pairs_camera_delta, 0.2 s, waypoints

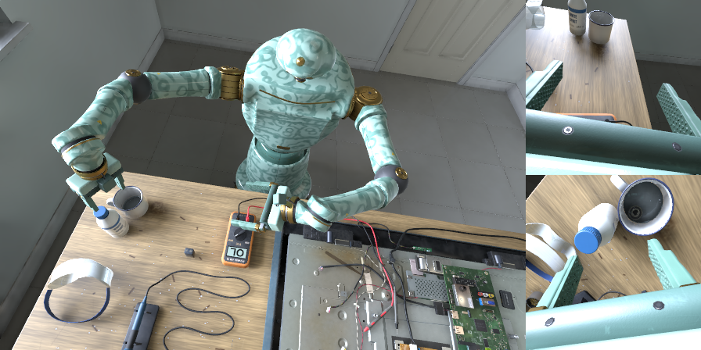R -424 57 731, -18 57 80, 51 -64 57, 76. L -53 78 733, -91 -7 40, 29 -81 51, 110. Camera 878, 8 -51 -86

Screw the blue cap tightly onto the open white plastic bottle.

R: position x=+20 y=-29 z=+5 rotation rx=-5.0 ry=-2.8 rz=+0.9 grip=+4 | L: position x=+0 y=+0 z=+0 rotation rx=-0.1 ry=-0.3 rz=+0.0
